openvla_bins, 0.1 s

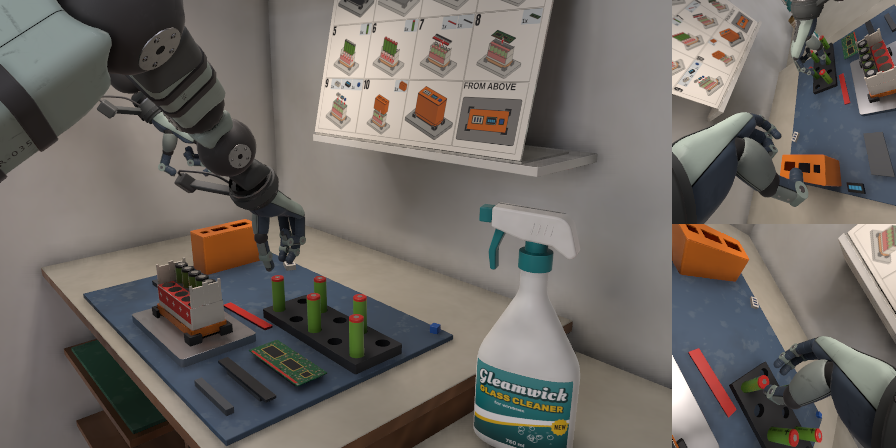R -84 50 825, 2 96 28, 57 -24 79, 24, tips 12 21 105, 20 58 105, 6 57 105, -8 34 55. L -251 -81 982, 3 96 28, -98 -2 17, 31, tips 12 -9 91, 13 -70 92, 5 -37 62, -8 -34 55. Base. Camera 378, -2 -96 -28

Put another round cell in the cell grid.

128 132 129 128 128 128 76 128 128 128 128 128 128 128 128 128 128 128 128 128 128 128 128 128 128 100 128 128 128 128 128 128 128 128 128 128 128 128 128 128 128
